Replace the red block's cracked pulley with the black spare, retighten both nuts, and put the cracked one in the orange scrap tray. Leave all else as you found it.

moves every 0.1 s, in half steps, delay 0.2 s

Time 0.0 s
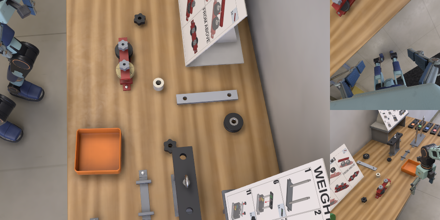C568 R397749407500600501468501405138e327642445

hold
B501499501
B505496503
B509492507
B514487511
B518484513
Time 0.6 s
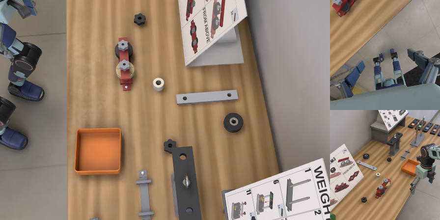C568 R398749406500600501469501405138e328642444

B523480516
B526477519
B530474523
B534471525
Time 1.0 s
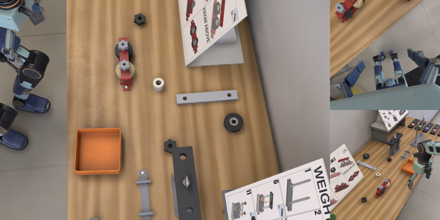C568 R406749400500600501473501404138e334642436

B536469526
B538468527
B540467529
B542464531
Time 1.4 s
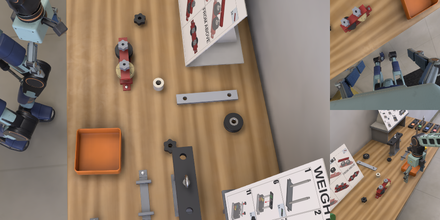C568 R421749391500600501480501402138e345642422

B542463531
B543463531
B543465531
B542465531
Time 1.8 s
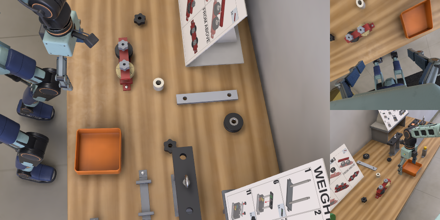C568 R440749382500600501490501401138e361642406

B540466530
B538467528
B536469526
B534471524
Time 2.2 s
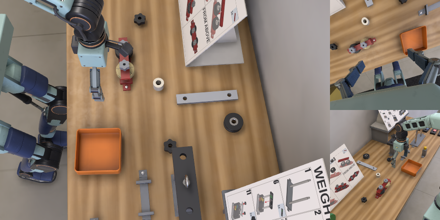C568 R459749375500600501499501400138e379642391

B531474523
B527476521
B523480517
B519483514
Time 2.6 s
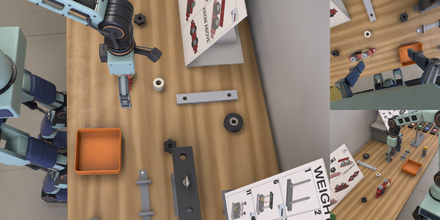C568 R475749371500600501507501400138e394642380

B515487511
B510491508
B506495504
hold
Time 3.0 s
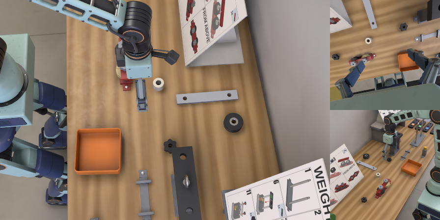C568 R484749369500600501511501401138e404642374

hold
hold
hold
hold
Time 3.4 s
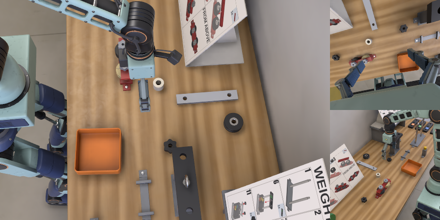C568 R484749369500600501511501401138e405642373

R495500511500522500460
R487500525498546499460
R481502538498568499460
R476502546500588500460
R474504550500598500460
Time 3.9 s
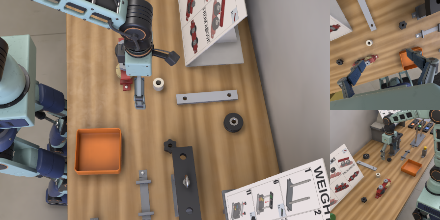C568 R483749371500600500494500400128e404642374

R474506552501600498460
R474510552501602498474
R474516552503604499500
R473524554503604499500
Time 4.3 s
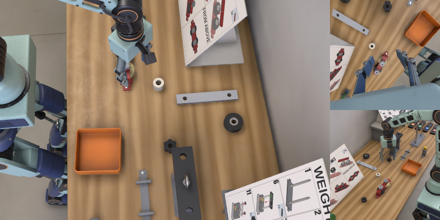C568 R478750382500600500430500429072e399641376

R473532554503602499500
R473540551500598500500
R477546545500590500500
R482544536503572499500
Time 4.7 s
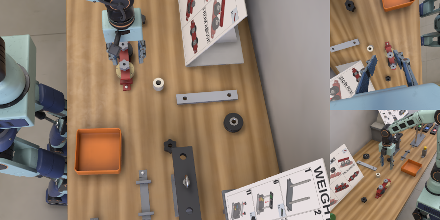C568 R472755394500600500400500500060e398641378

R487534525503548499500
R494518513500526500500
R500506504500508500500
hold
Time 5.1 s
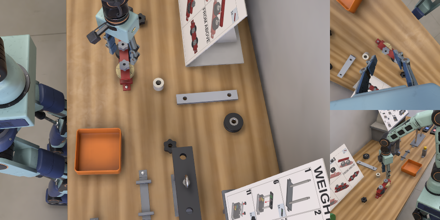C568 R468765402500600500414500552060e401641380

hold
hold
R500508500500478500483
R498516499500454500500
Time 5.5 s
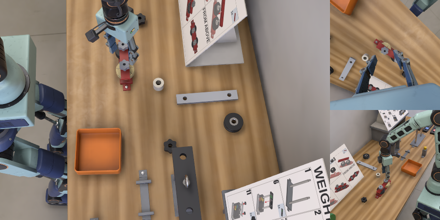C568 R468765402500600500416500555060e402641380

R499526497500432500500
R501534498500422500500
R501542498500434500500
R500546500500454500500
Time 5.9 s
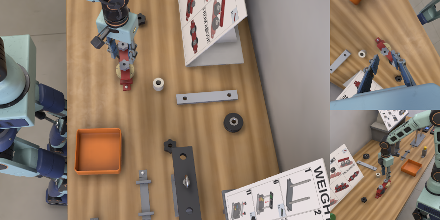C568 R467769402500600500404500526043e404642380

R500538500500476500500
R500526500
R498512499
hold
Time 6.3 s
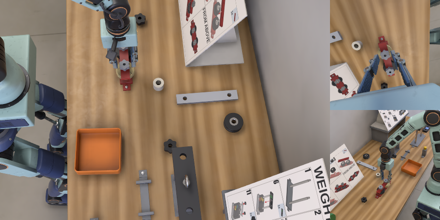C568 R468778402500600500401500490043e411644382

hold
hold
R502500501500500500460
R502500501500500500460
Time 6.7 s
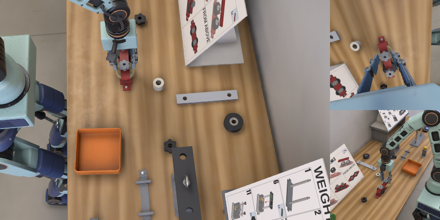C568 R467779402500600500401500490043e412644382

R500500500500500500460
hold
hold
R500500500500500500460
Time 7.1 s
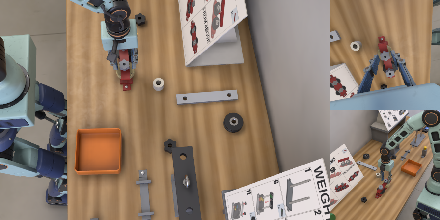C568 R467779402500600500401500490043e412644382

R500500500500500500468
hold
R502500501500494500500
R502500501500456500500
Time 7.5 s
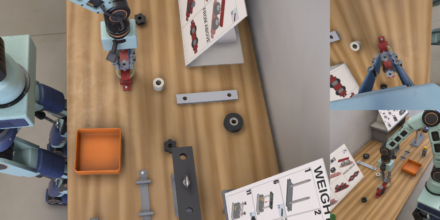C568 R467779402500600500401500490029e412644382

R502498501500414500500
R502498501500396500500
R502498501500392500500
R502498501500394500500
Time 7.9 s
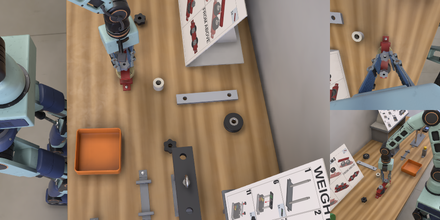C568 R467779402500600500409500458029e412644381

R502498501500394500500
R502496501500394500500
R503496502500394500500
R503496502500392500500
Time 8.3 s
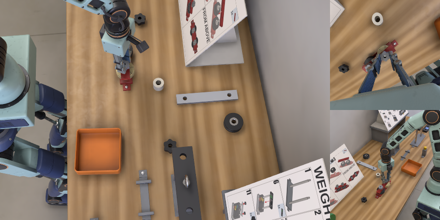C568 R467779401500600500468500405029e412644379

R503496502498394499500
R503496502498394499500
R503496502498392499500e505502480
R503494502498392499500
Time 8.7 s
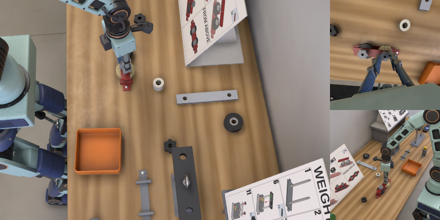C568 R467779401500600501555501416029e413644376

R503494502498394499500
R503494502498394499500
R503494502498392499500
R502494504499392497500
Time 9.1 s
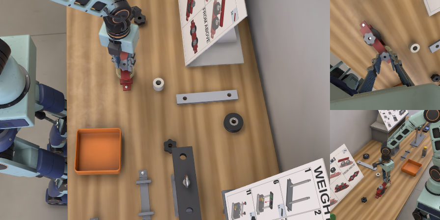C568 R467779401499600501598501482029e415645372

R502494504499394497500
R502492504499392497500
R502492501499392497500
R502492501499392497500
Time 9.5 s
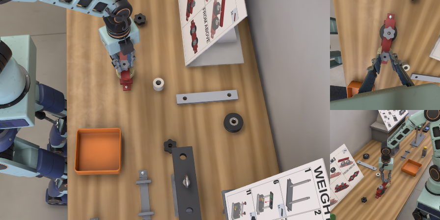C568 R467779401499600500581500559029e416646368

R502492501499394497500
R502492501501396498500e508508465
R502490501500400500500e510510461
R502490501501438498500
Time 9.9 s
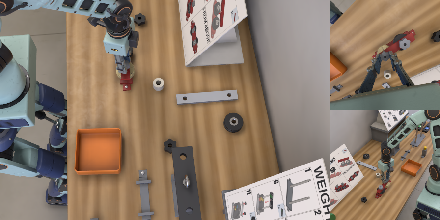C568 R467779401499600500512500599029e418647363

R502490501501480498500
hold
hold
R498500499500500500500
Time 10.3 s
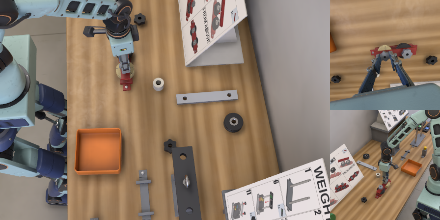C568 R467779402499600500474500597029e420649358

hold
hold
hold
R500496500500504500514
R502492501500510500500
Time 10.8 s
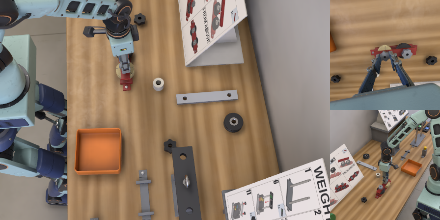C568 R467779402500600500474500596029e420649358

R502492501500526500500
R500498500500546500500
R500502500500572500500
R498502499500592500500
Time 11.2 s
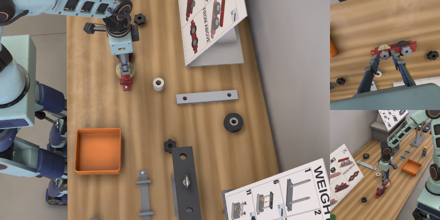C568 R468778402500600500488500599043e419648359

R497500501500600500500
R499500502500600500500
R500500500501598498500
R500500500501602498500
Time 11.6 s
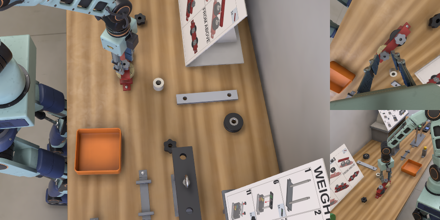C568 R467778402500600500554500584043e417646365

R498500499502602501500
R500500500502600501500
R500500500500598500500
R500500500500600500500
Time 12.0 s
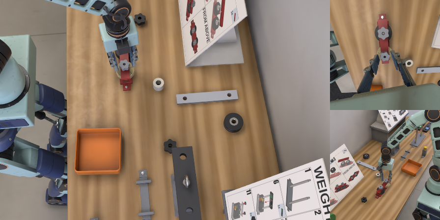C568 R467778401500600500598500522043e415645370

R500502500500600500500
R500502500500602500500
R499500502502600501500
R500500500502600501500
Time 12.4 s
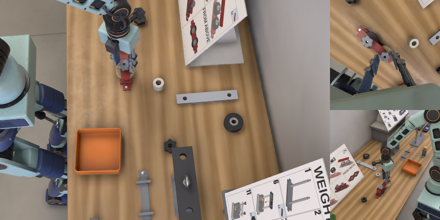C568 R467779402500600500586500448043e414645374

R500500500500598500500
R500500500500602500500
R500500500500602500500
R500502500500600500500
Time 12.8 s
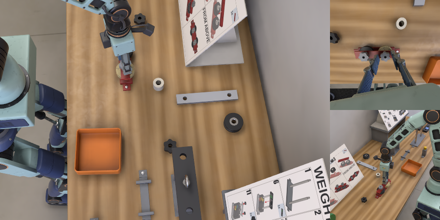C568 R467779402500600500525500403043e413644377

R500502500500600500500
R500500500500600500500
R500500500500598500500
R500500500500598500500
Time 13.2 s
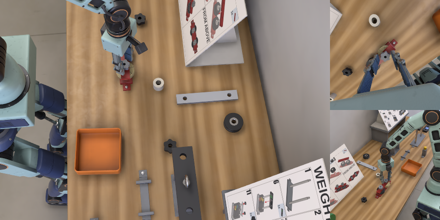C568 R467779402500600500450500414043e412644379

R500500500501600498500
R500500500501600498500
R498502499500600500500
R499502502500592500500
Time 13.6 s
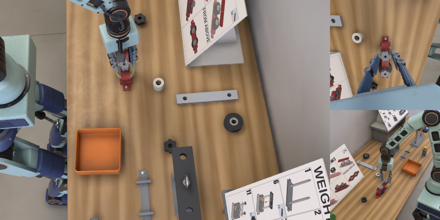C568 R467779402500600500404500473043e411644382

R500500500500558500500
hold
hold
hold
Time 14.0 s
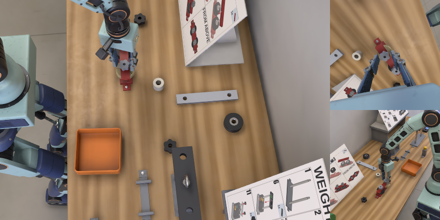C568 R467779402500600500404500527043e411644383

R499500502500500500479
hold
R500500500
hold
R500500500
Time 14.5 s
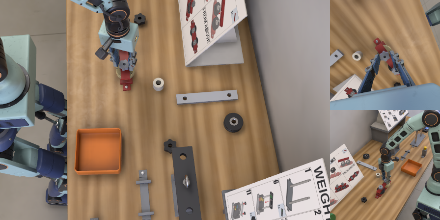C568 R467779402500600500404500527032e411644383

hold
R500500500500476500500
R500500500500432500490
R500500500500404500500
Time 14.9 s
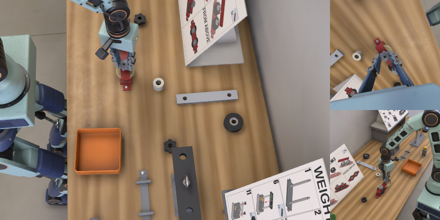C568 R467779402500600500403500524029e411644383

R500498500500396500500e504500482
R500498500500394500500
R502498501500394500500
R502498501498396499500
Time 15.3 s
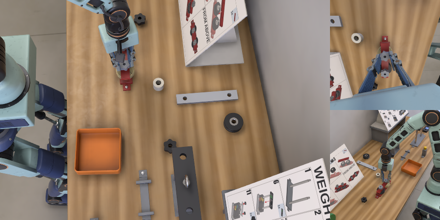C568 R467779402500600500411500454029e412644381

R502498501498396499500
R502498501498396499500
R503498502498396499500
R503498502498394499500
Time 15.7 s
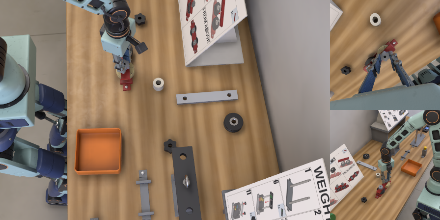C568 R467779401500600501471500404029e412644378

R503496502498394499500
R503496502498396499500
R503496502498396499500
R503496502498396499500
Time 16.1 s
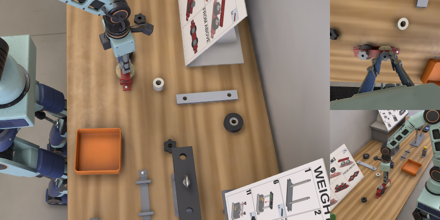C568 R467779401500600501549501413029e413644376

R502496504498396499500
R502496504498394499500
R502496504499396497500e503502480
R502496504499396497500
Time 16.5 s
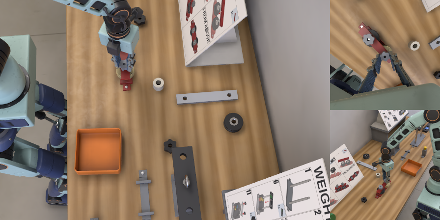C568 R467779401499600501597501475029e414645373

R502494504499396497500
R502494504499394497500
R501494503499394497500
R501494503499396497500
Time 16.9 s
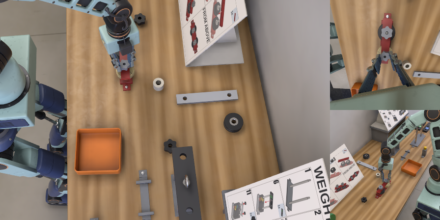C568 R467779401499600500585501553029e416646369

R501494503501394498500
R501494503501396498500
R502494501500396500500
R502492501500420500500
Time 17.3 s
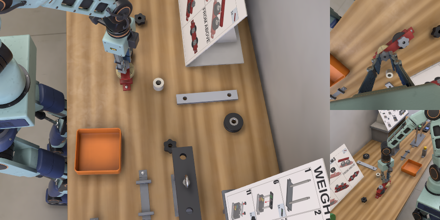C568 R467779401500600500521500598029e418647364

R502492501501460498500
hold
hold
R500500500500500500500
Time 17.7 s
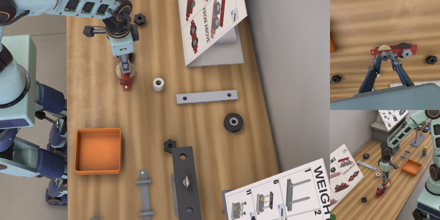C568 R467779402500600500474500597029e419648359

hold
hold
hold
R500500500500500500500
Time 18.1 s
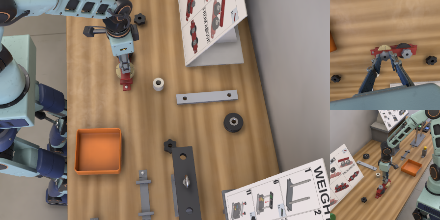C568 R467779402500600500473500596029e420648359

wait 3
R500500500500500500514
R500496500500504500500
R502494501500510500500
R500496500500526500500
R500500500500546500500
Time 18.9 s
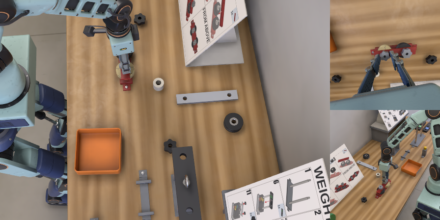C568 R467779402500600500476500597041e419648359

R498500499500570500500
R497500501500592500500
R499500502501598498500
R500500500501600498500
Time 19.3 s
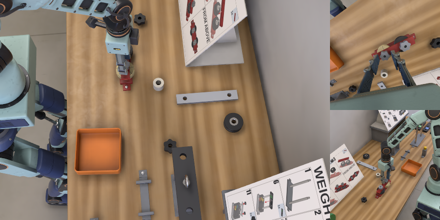C568 R467778402500600500518500598043e418647363

R500500500500602500500
R500500500502600501500
R500500500502598501500
R500500500500600500500
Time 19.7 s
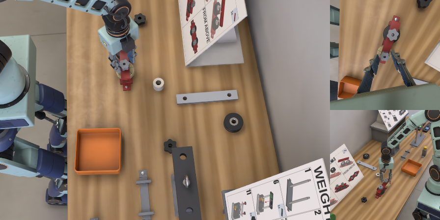C568 R467778402500600500582500557043e415645369

R500500500500602500500
R500500500500600500500
R500502500500598500500
R500502500500602500500
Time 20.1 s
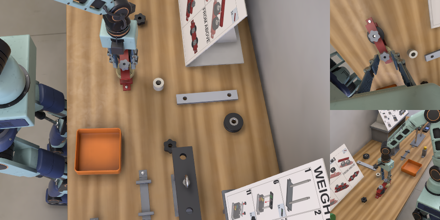C568 R467778402500600500599500484043e414645372

R500500500500602500500
R500500500503600499500
R500500500503600499500
R498500499500602500500
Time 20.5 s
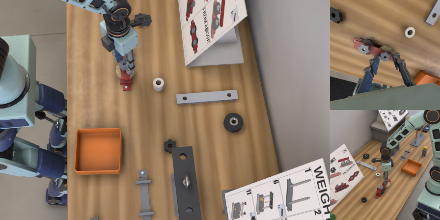C568 R468779402500600500560500420043e413644376

R499500502500600500500
R499500502500600500500
R500500500502598501500
R500500500502602501500
